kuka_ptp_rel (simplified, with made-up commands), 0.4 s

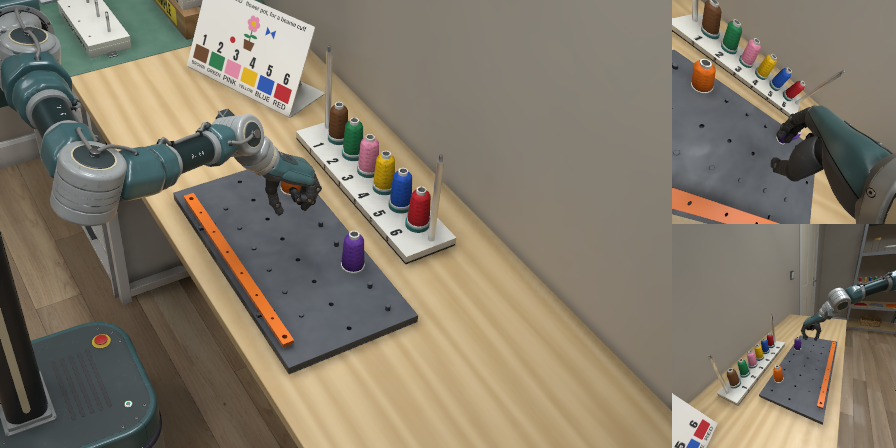R joints 81 93 -100 120 54 -45 41, 444 -375 963, -1 -4 -100, 100 1 -1, 32, tips 15 23 125, 24 70 126, 7 70 126, -10 40 66, -21 39 60. Torso joints 755. Base. Camera -129 -1621 2140, 35 66 -67, 89 -45 2

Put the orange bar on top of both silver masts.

PTP_REL {A1 -6.50, A2 6.68, A3 -7.90, A4 10.01, A5 -21.24, A6 5.11, A7 15.07}
GRIP(32.1)
